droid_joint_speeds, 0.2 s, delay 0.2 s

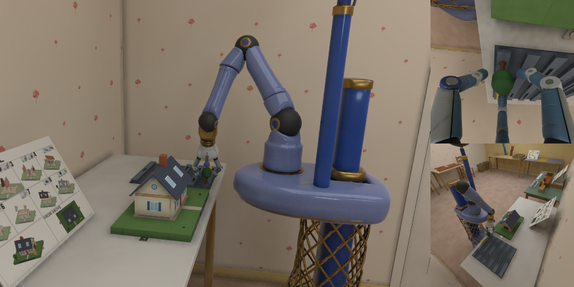R joints 49 36 47 141 -86 48 95, 356 -129 57, 4 -40 -91, 91 -36 20, 58, tips 0 -37 147, 32 18 147, -32 19 147. Torso joints 561. Base. Camera 161 1259 522, 12 -96 -24, -99 -13 5

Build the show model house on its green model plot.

[-0.01, 0.01, 0.00, 0.00, 0.00, 0.00, 0.00, 0.60, 0.000, 0.007, 0.000, -0.005, -0.002, 0.001, 0.008, -0.005, 0.000, 0.000, 0.000, 0.000, 0.00]
